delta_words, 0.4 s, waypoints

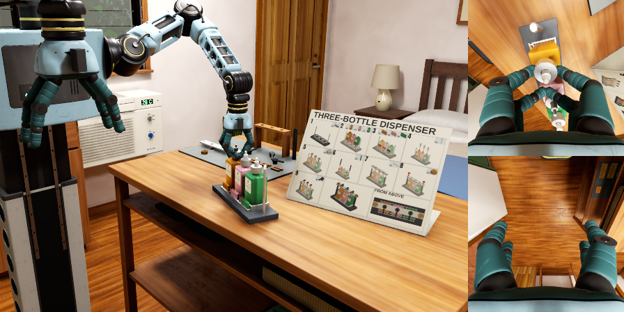R -245 165 643, 0 100 0, 74 0 67, 112, tips 19 -66 131, 19 66 131, -19 66 131, -19 -66 131. L 13 402 1266, 0 100 0, 98 0 20, 24, tips 18 20 130, 19 -20 131, -19 -5 125, -19 5 125. Base. Camera 548, 0 31 95, 100 -1 0

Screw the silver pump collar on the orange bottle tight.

R right 0 L left 13 away 2 cw 43 close 15t500470485i500544471m500525483r500475482 B500500500
